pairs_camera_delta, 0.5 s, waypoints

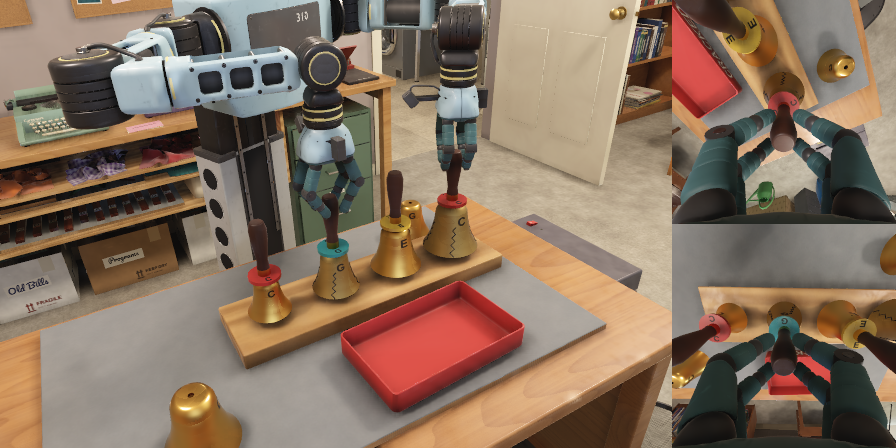R -11 -33 834, 6 87 49, 87 -28 40, 17, tips 19 -17 131, 19 16 131, -19 16 131, -19 -16 131. L 210 -116 920, 6 87 49, 2 -49 87, 17, tips 19 17 131, 19 -16 131, -19 -17 131, -19 16 131. Base. Camera 599, -6 -87 -49

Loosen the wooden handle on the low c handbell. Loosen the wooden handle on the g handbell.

R: position x=+0 y=+2 z=+1 rotation rx=+0.0 ry=+0.0 rz=-0.1 grip=-10 thumb thumb_x=+0 thumb_y=+5 thumb_z=+0 index index_x=+0 index_y=-5 index_z=+0 middle middle_x=+0 middle_y=-5 middle_z=+0 ring ring_x=+0 ring_y=+5 ring_z=+0 | L: position x=+0 y=+0 z=+0 grip=-10 thumb thumb_x=+0 thumb_y=-5 thumb_z=+0 index index_x=+0 index_y=+5 index_z=+0 middle middle_x=+0 middle_y=+5 middle_z=+0 ring ring_x=+0 ring_y=-5 ring_z=+0 | base forward=+1 left=+0 turn_left=+0.0
